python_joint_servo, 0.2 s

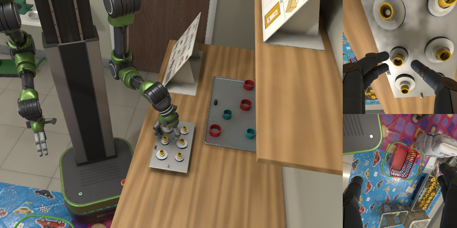R joints 0 -46 126 0 -100 0, 173 -220 784, 34 0 -94, 94 0 34, 126, tips 0 -75 146, 12 74 147, -12 74 147. L joints 13 -16 128 -18 -80 -148, 377 318 897, -1 -8 -100, 69 72 -6, 37, tips 0 28 145, 12 -26 147, -12 -27 147. Torso joints 658. Base. Camera 1271 18 2012, -66 23 -72, 31 95 3
right.servo_j([0.000, -0.798, 2.198, 0.000, -1.754, 0.000])
right.gripper.move(0.126)
right.move_thumb(0.000, -0.075, 0.146)
right.move_index(0.012, 0.074, 0.147)
right.move_middle(-0.012, 0.074, 0.147)
left.servo_j([0.234, -0.278, 2.230, -0.307, -1.397, -2.584])
left.gripper.move(0.037)
left.move_thumb(0.000, 0.028, 0.145)
left.move_index(0.012, -0.026, 0.147)
left.move_middle(-0.012, -0.027, 0.147)
torso.move(0.658)
base.move(0.000, 0.000, 0.000)

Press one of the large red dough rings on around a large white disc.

right.servo_j([-0.001, -0.798, 2.198, 0.000, -1.754, 0.001])
left.servo_j([0.325, -0.238, 2.258, -0.292, -1.455, -2.622])
left.gripper.move(0.065)
left.move_thumb(0.000, 0.042, 0.145)
left.move_index(0.012, -0.040, 0.147)
left.move_middle(-0.012, -0.040, 0.147)
